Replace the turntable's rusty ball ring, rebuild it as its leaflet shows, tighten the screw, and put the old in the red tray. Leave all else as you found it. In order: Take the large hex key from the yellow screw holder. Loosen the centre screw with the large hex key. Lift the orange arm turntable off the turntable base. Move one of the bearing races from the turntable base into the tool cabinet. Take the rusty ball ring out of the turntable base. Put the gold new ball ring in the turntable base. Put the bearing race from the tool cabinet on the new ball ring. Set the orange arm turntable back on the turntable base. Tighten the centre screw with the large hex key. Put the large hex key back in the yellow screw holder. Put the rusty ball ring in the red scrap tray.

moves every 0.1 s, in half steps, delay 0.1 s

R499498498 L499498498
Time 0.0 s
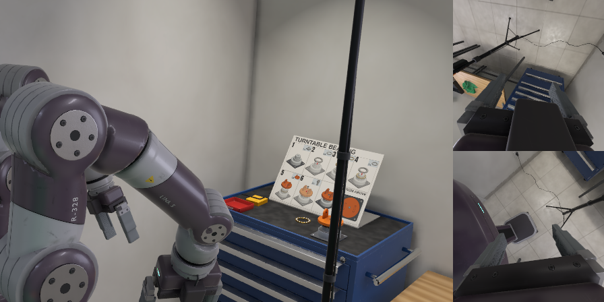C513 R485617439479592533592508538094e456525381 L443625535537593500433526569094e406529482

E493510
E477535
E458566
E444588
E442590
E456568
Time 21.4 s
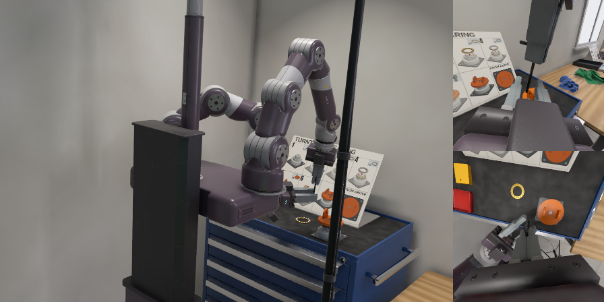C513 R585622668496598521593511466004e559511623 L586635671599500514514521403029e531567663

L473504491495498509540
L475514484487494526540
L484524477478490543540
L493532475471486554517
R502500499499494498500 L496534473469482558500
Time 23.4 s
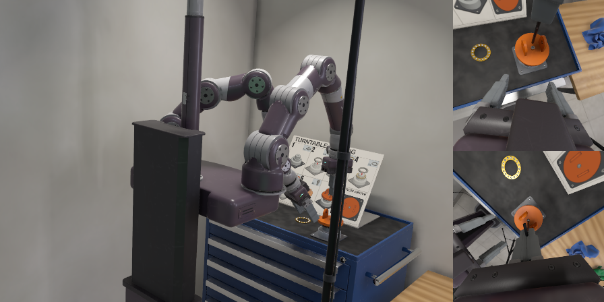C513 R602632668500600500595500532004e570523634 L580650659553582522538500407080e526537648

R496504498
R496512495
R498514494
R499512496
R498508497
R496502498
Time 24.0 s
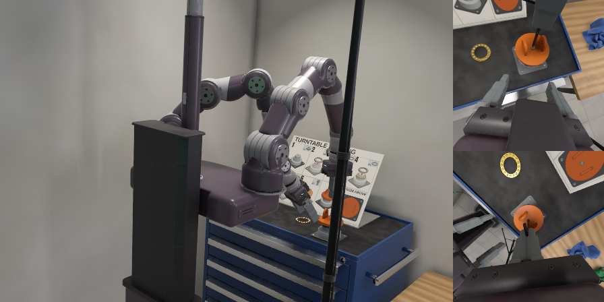C513 R602635667500600500595500532004e571525635 L580650659553582522538500407080e526537648

hold
hold
R497500500
R497504500500502500500
R497504500
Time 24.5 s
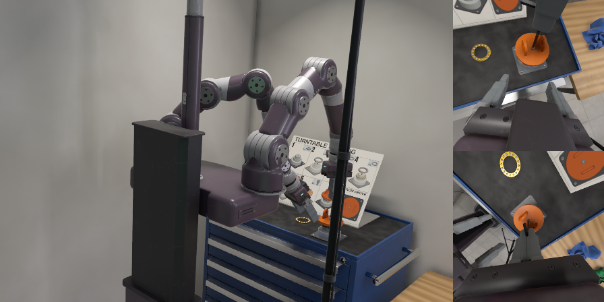C513 R602636667500600500595500532004e571525635 L579650659553582522538500407080e526537648

R497504500
R497504500
R497504500502492499500
R498500501500452500500
R498498501500406500500
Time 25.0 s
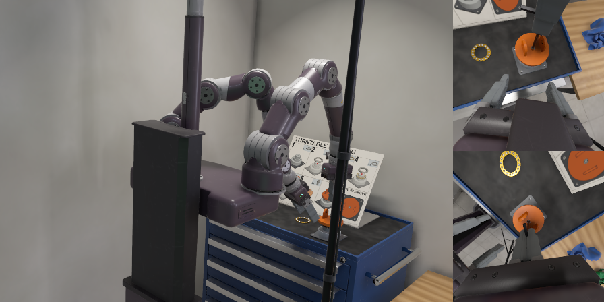C513 R602638667500600500593500536004e572526636 L579650659553582522538500407080e526537648

R500498503500382500500
R497498502502376499500
R497498502501376502500
R497498502501376502500
R497498502501378502500
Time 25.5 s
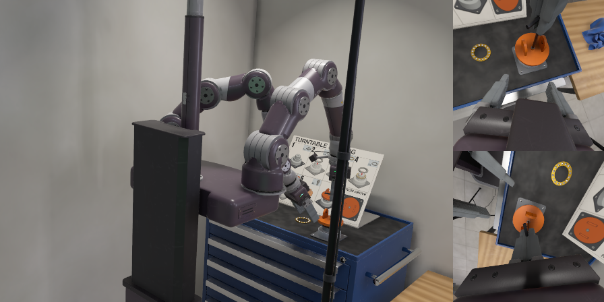C513 R603638668500600500513500599004e572526636 L580650659553582522538500407080e526537648

R495498504500376500500
R494498502500378500500
R494498502500378500500
R494498502501378502500
R493498501500376500500
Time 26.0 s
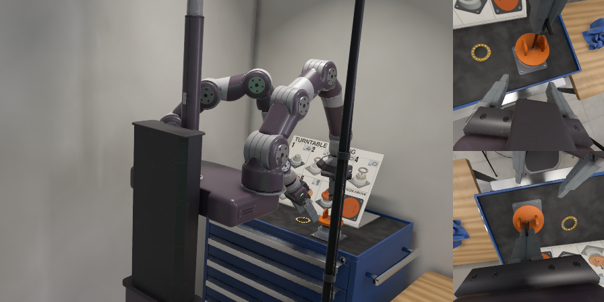C513 R603638669500600500416500555004e572527636 L579650659553582522538500407080e526537648

R493498501500378500500
R494498499500378500500
R494498499500376500500
R493498498500376500500
R493498498500378500500
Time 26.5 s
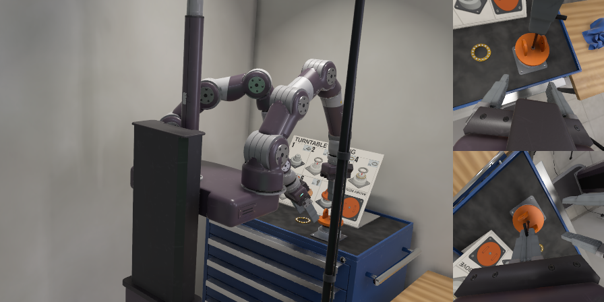C513 R602638669500600500414500449004e571526636 L579650659553582522538500407080e526537648

R495498497500376500500
R495498497500376500500
R496498495500376500500
R498498497500378500500
R498496497500388500500
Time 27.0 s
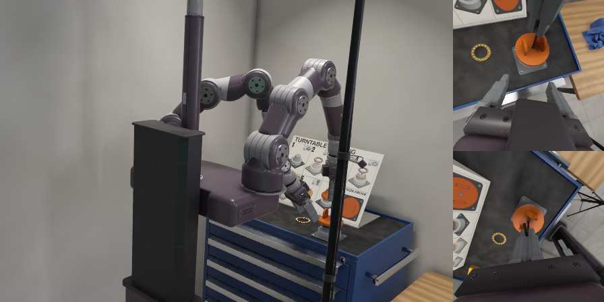C513 R601638668500600501509500400004e571526636 L579650659553582522538500407080e526537648

R496490498
R497482500500502500500
R496484501498562501500
R497492502500600500500
R497498502499616498500
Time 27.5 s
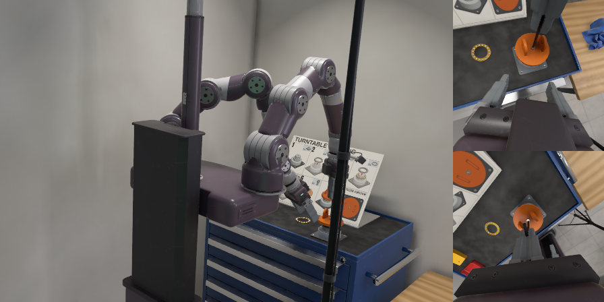C513 R601635668500600500519500402004e570525635 L579650659553582522538500407080e526537648

R500498503499620498500
R500498503500620500500
R498498501500620500500
R498498501500618500500
R498498501500618500500
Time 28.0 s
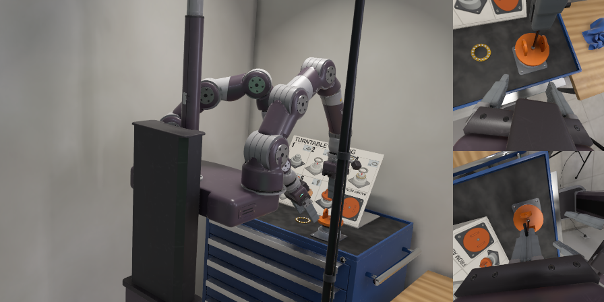C513 R602635668500600500422500438004e570525635 L580650659553582522538500407080e526537648

R498498501500620500500
R500498500498620501500
R499498498498620501500
R499498498499620498500
R499498498499620498500
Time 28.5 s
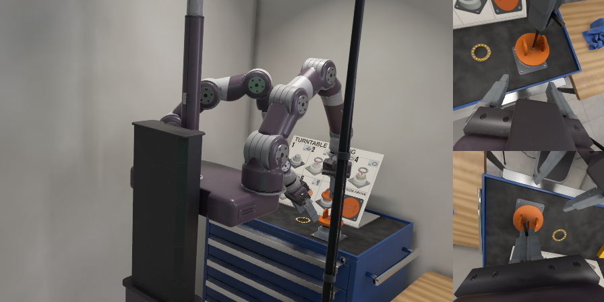C513 R602635668500600500409500541004e571526635 L580650659553582522538500407080e526537648

R499498498500620500500
R498498497500620500500
R498498497500618500500
R498498497500620500500
R498498497499620498500
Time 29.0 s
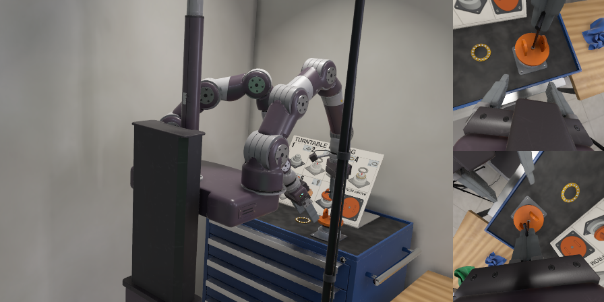C513 R603636668500600500494500600004e571526635 L580650659553582522538500407080e526537648

R496498498499620498500
R494496499499618498500
R494496499500620500500
R495498497500620500500
R495498497499620498500
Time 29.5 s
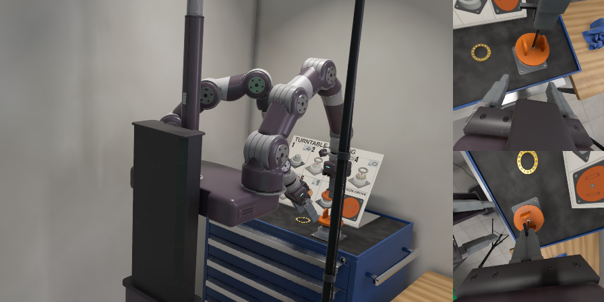C513 R602635667500600500586500551004e571526634 L579650659553582522538500407080e526537648

R494498499499612498500
R496498501500572500500
hold
hold
Re502492506
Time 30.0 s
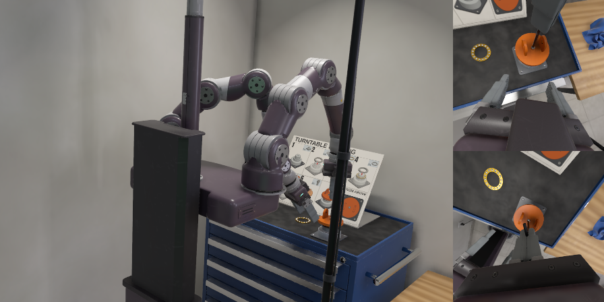C513 R602635667499600500599501489004e571525634 L579650659553582522538500407080e526537648

hold
hold
hold
R494502499499502498500
R494506499
R497506500
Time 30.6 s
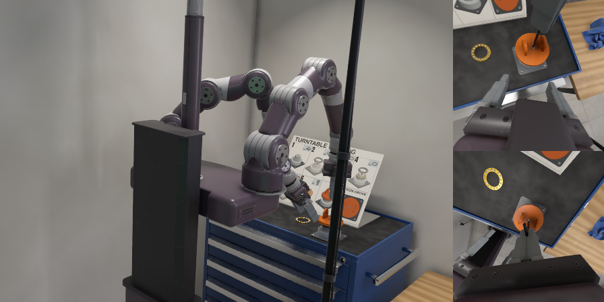C513 R602636667500600500599500489004e571525635 L580650659553582522538500407080e526537648

R498504501
R497504500
R497504500502492499500
R497500500500452500500
R497498500500406500500
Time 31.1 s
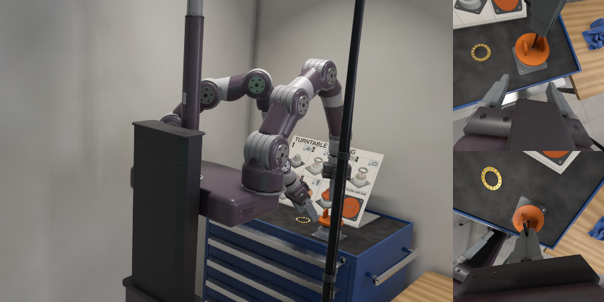C513 R602638667500600500600500491004e571526635 L580650659553582522538500407080e526537648

R498498501500382500500
R498498501500378500500
R498498501501378502500
R498498501501378502500
R497498502500376500500
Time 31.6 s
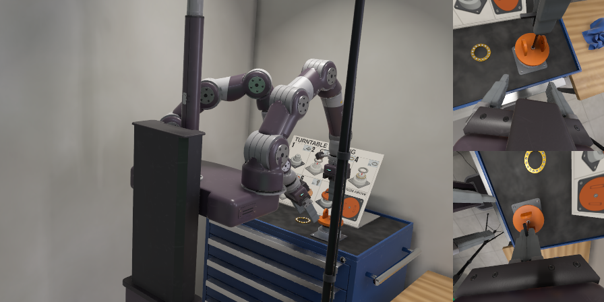C513 R603638667501600500562500578004e571526635 L580650659553582522538500407080e526537648

R497498502500376500500
R497498502500376500500
R495498504498376501500
R494498502500376500500
R494498502500378500500
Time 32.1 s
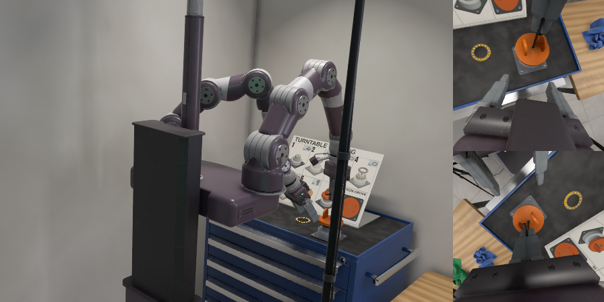C513 R603637668501600500456500590004e571527636 L580650659553582522538500407080e526537648

R493498501501376502500
R493498501498376501500
R494498499498378501500
R494498499498378501500
R493498498500376500500
